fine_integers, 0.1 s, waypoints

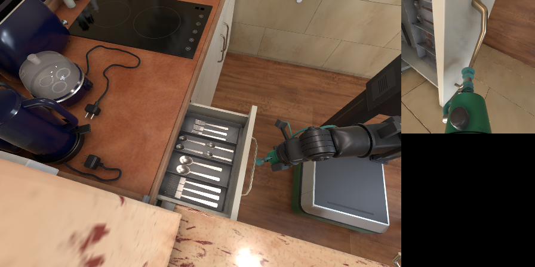R 266 -647 105, 11 -49 -87, -47 74 -48, 40. Camera 480 -772 719, -39 -12 -91, -26 96 -1
26566,-64708,10459,7731,-29126,8096,4000

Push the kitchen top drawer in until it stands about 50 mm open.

26507,-64711,10545,7762,-29133,8084,4000
